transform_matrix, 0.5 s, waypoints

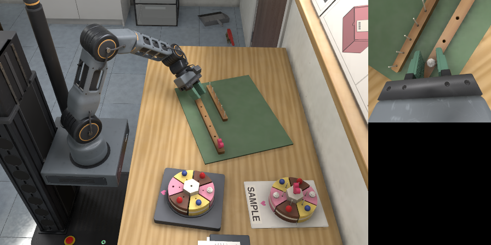R 481 206 43, 59 -40 -71, -56 -83 0, 28. Base. Camera 467 -886 1002, -3 70 -72, 100 4 0
matrix: 0.582 -0.563 0.587 0.481 -0.400 -0.827 -0.396 0.206 0.708 -0.004 -0.706 0.043; gripper: 0.028
base: 0.000 0.000 0.000

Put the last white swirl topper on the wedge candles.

matrix: 0.582 -0.562 0.587 0.481 -0.399 -0.827 -0.396 0.206 0.708 -0.004 -0.706 0.043; gripper: 0.016
